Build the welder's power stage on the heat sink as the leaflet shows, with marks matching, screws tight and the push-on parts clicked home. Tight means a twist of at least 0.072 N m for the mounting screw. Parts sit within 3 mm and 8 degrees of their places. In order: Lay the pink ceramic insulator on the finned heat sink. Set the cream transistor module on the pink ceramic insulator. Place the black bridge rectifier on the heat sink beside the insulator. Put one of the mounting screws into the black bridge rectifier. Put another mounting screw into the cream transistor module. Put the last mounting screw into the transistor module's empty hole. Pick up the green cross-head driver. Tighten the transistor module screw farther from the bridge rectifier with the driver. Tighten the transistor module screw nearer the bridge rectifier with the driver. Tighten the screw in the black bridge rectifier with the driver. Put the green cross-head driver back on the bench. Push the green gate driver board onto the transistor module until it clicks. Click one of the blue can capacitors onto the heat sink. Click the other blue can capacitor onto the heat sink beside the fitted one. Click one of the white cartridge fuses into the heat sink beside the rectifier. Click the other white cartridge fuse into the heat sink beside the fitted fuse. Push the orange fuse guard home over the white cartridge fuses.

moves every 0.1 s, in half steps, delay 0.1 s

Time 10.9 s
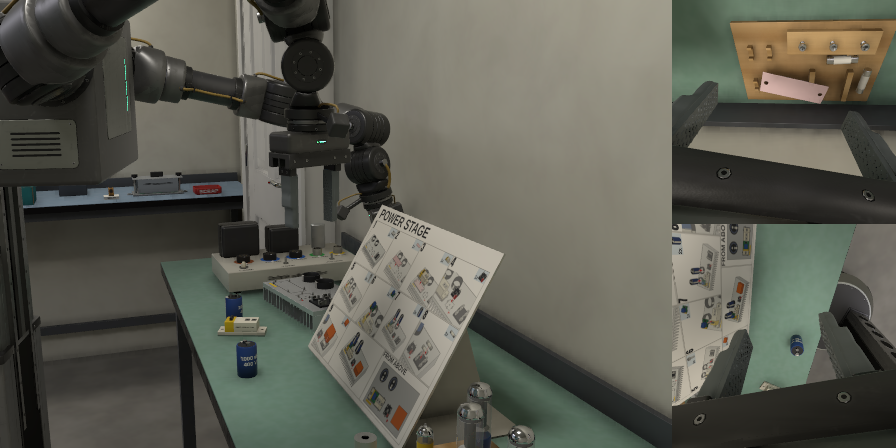C511 R491551497500600500425500434060e474459443 L532597618528596502493500600110e470513656

E568569
E546548
hold
hold
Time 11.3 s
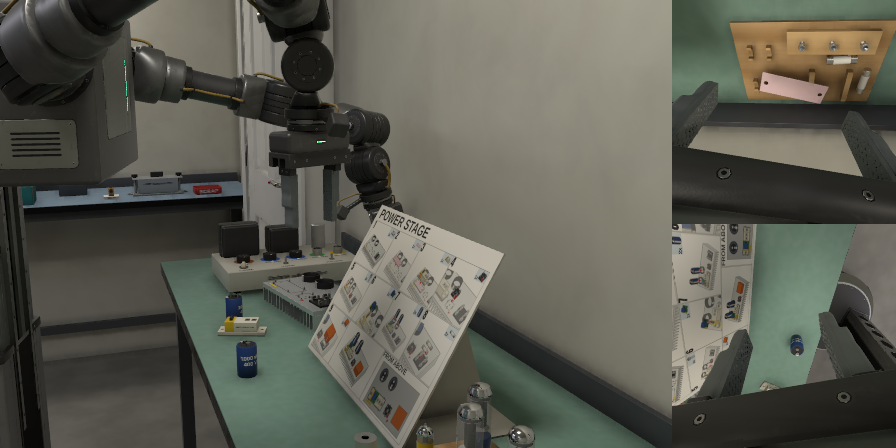C511 R491551497500600500425500434060e474459443 L532596618528596502493500600110e470513656

hold
hold
hold
hold
L515516508499500504500
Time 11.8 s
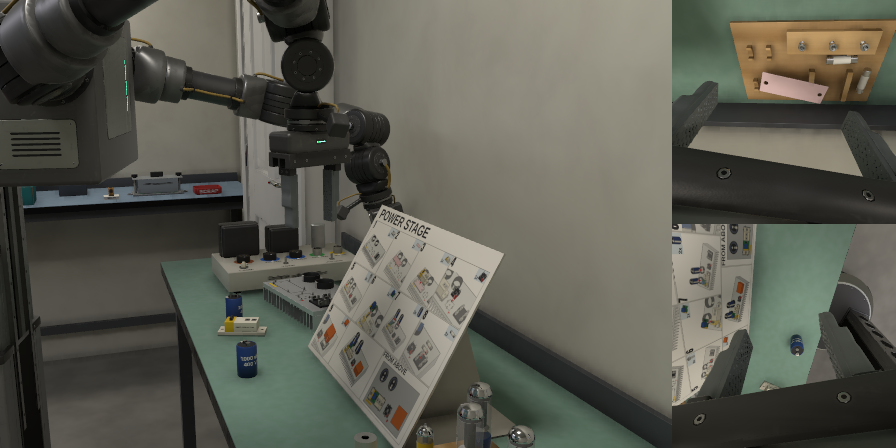C511 R491551497500600500425500434060e474459443 L532596618528596502493500600110e470513656

L529534516500500508500
L536552520501500513500
L539558518500500515500e524512415
L535560517500500516500e524514389
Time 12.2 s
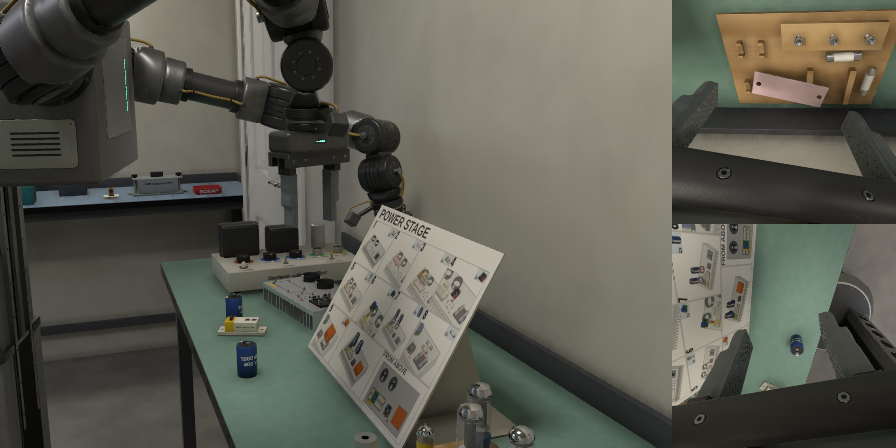C511 R491551497500600500425500434060e474459443 L537605621520598501494500600110e473516646

L528554513499500512500e520520383
L516548508500500506500
L507532506
hold
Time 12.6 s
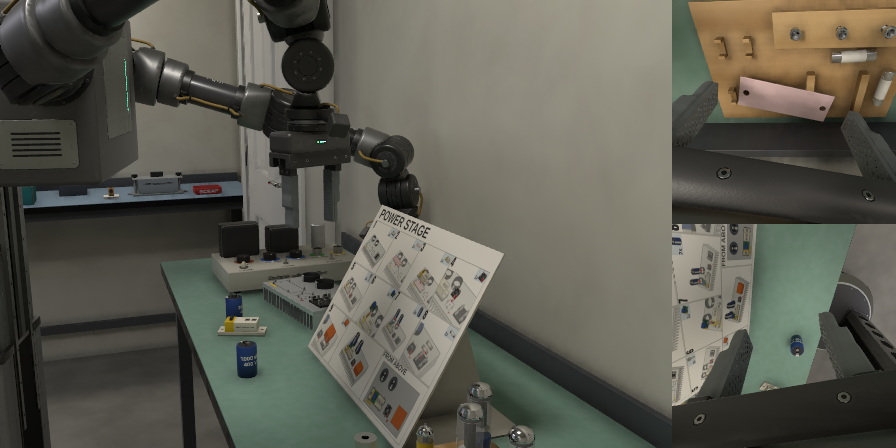C511 R491551497500600500425500434060e474459443 L541615623514599501494500600110e475521626

hold
hold
hold
L500514502
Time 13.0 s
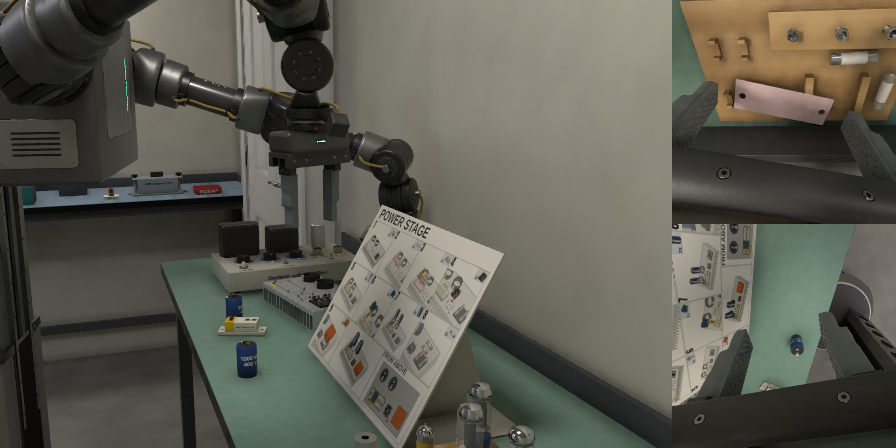C511 R491551497500600500425500434060e474459443 L541615623514599501494500600110e475521625

L501524502
L502528500
L504522501500500500500
L500516500
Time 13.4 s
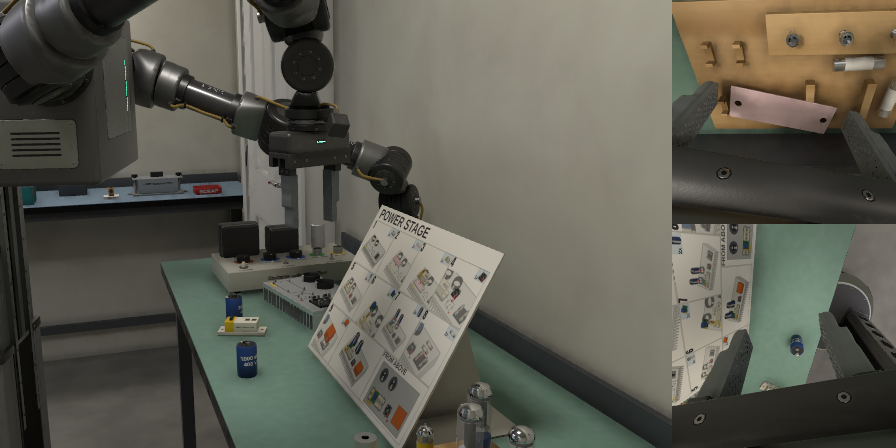C511 R491551497500600500425500434060e474459443 L542619624514599501494500600110e474526618

hold
hold
L500500502500500500497
hold
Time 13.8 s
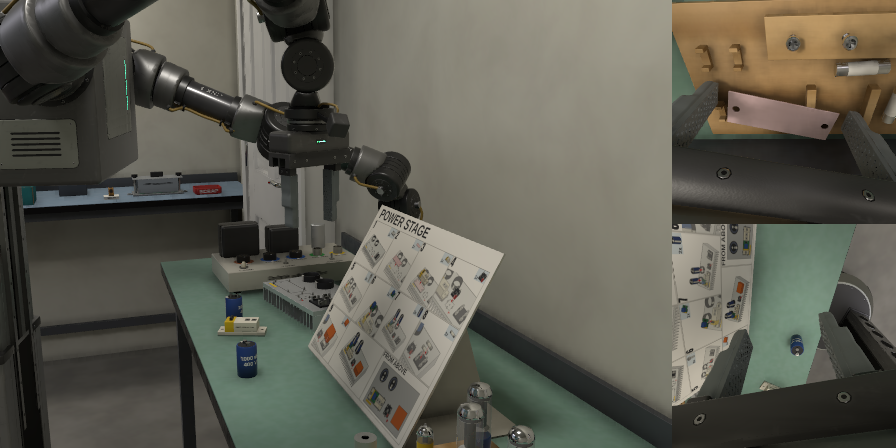C511 R491551497500600500425500434060e474459443 L542620624514599501494500600110e473527618

Le502494509
L500498500500500500497
hold
L500500500500500500497
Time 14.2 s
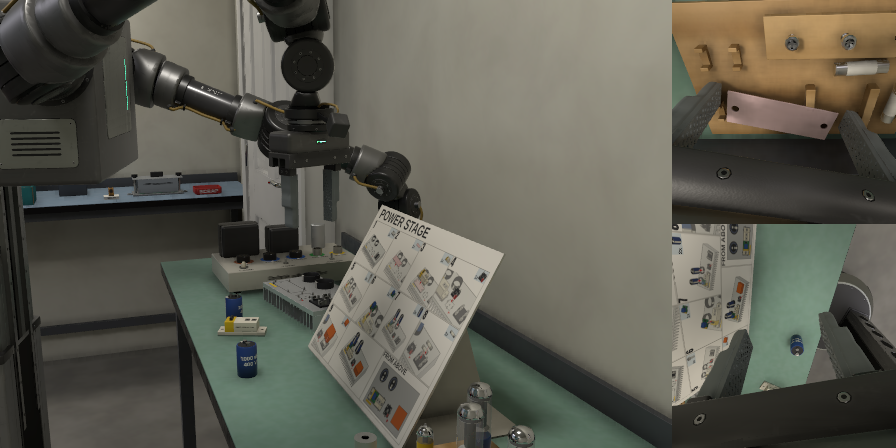C511 R491551497500600500425500434060e474459443 L542620624514599501494500600105e474526619

hold
L499500498500500500497
hold
L500498500500500500497
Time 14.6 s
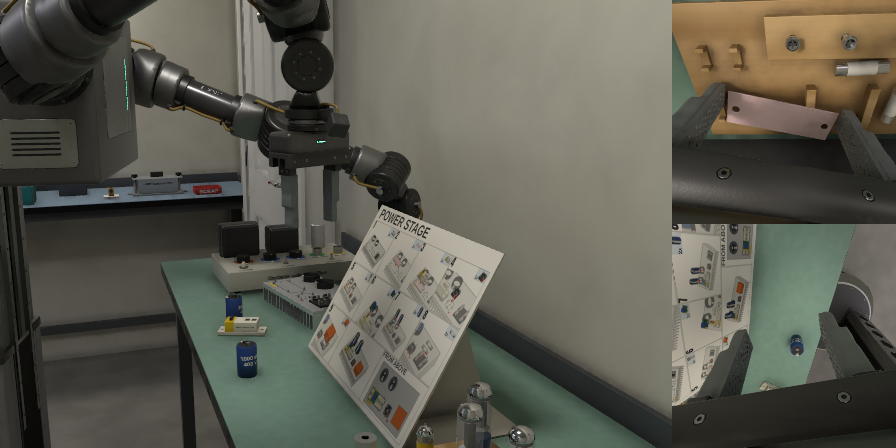C511 R491551497500600500425500434060e474459443 L542620623514599501494500600099e474526619

L500500502
L500500500500500500497
L500500500
L500500500500500500497
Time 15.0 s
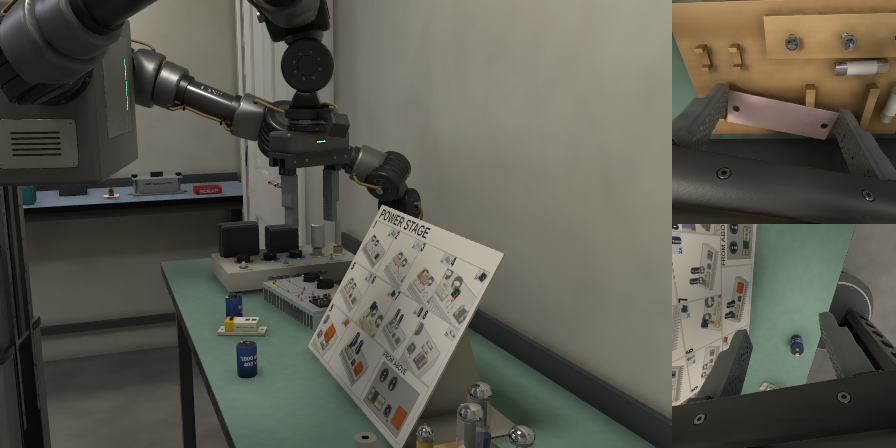C511 R491551497500600500425500434060e474459443 L542620624514599501494500600094e474526619

hold
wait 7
L498480500500504500500
L492460498500510500500
L480442489500524502500
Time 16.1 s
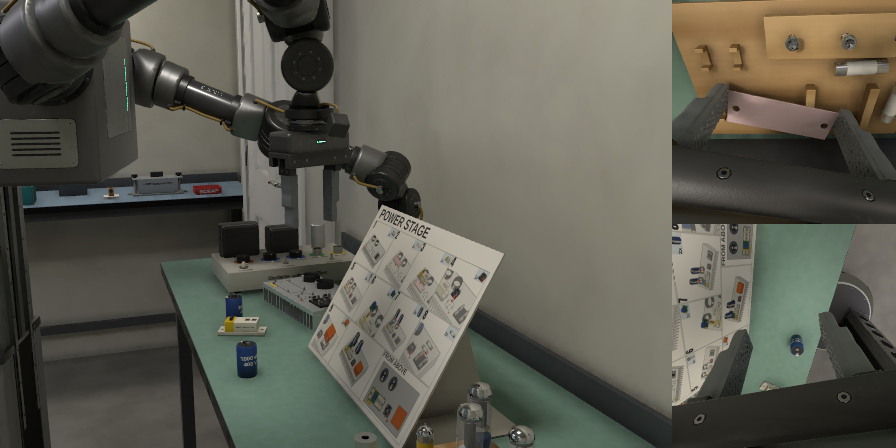C511 R491551497500600500425500434060e474459443 L541619623514599501495500600094e475522624

L466438479500540502500e501446618
L450442469500558502500
L434450458499572504500
L422462451501584504500
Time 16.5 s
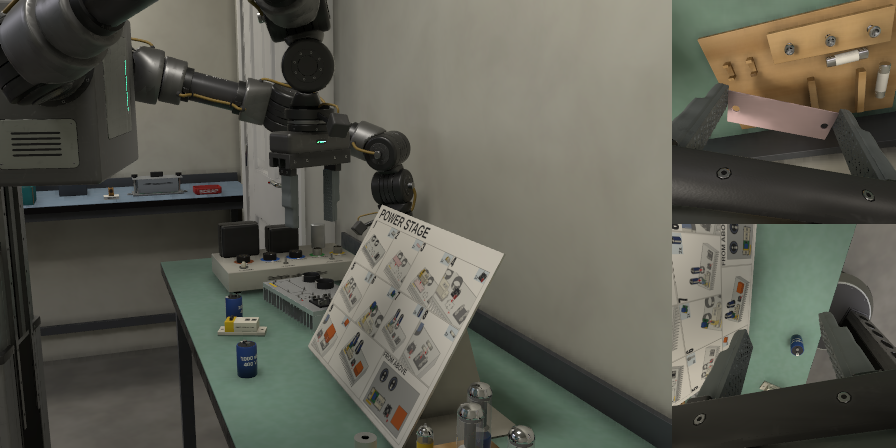C511 R491551497500600500425500434060e474459443 L535607619513599497524499597094e474513644

L420474451503588505500
L421482453503590505500
L425486456503590505500e500468515
L426490458503590505500
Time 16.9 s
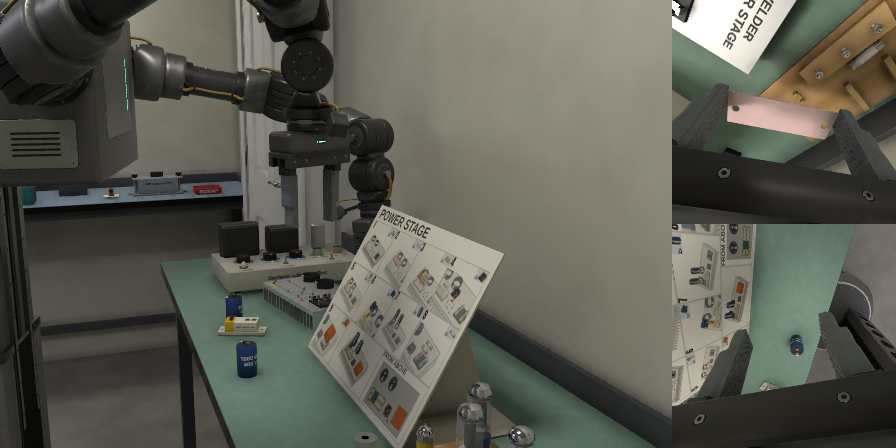C511 R491551497500600500425500434060e474459443 L520602610508599493573499568094e473507651

L427490461503590505500
L431490462503590505500
L435490463503588503500
L436490461504588501500e509474482
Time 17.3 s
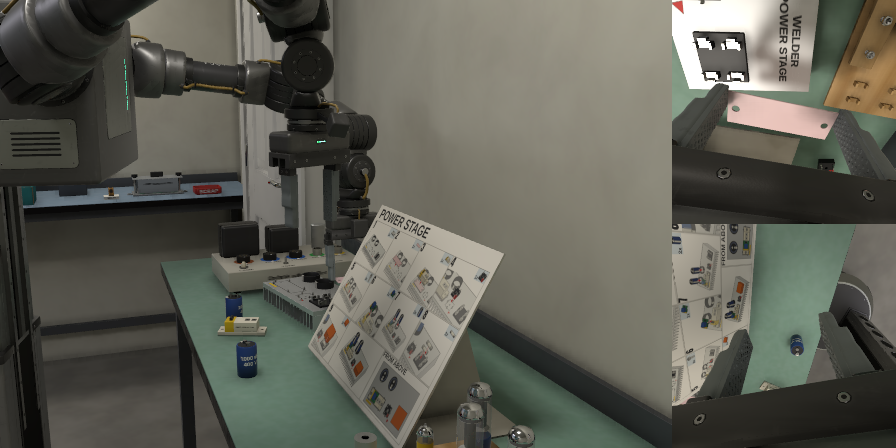C511 R491551497500600500425500434060e474459443 L507600602502600493599500515094e474502650

L436490461504588501500e511468474
L438488459504588499500
L439486456504588499500
L443484450502590499500
